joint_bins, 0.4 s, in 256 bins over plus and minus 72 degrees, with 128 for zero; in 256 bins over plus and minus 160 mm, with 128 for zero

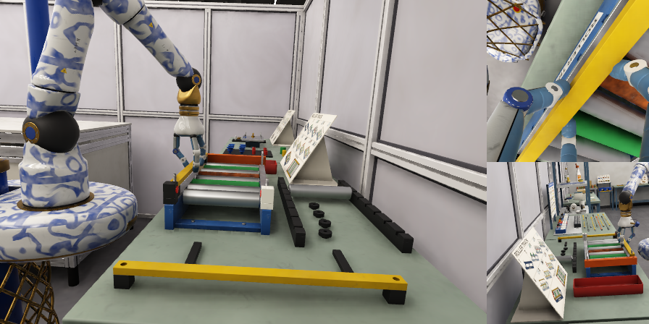R joints 14 12 55 124 -13 49 49, 338 210 101, 1 1 -100, 100 1 1, 57, tips 0 -6 146, 44 27 147, -44 27 147. Torso joints 508. Base. Camera 535 -666 286, -3 98 -19, 100 4 4

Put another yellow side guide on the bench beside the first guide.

129 126 129 127 130 130 126 75 128 128 128 128 128 128 128 128 128 128 128 128 128
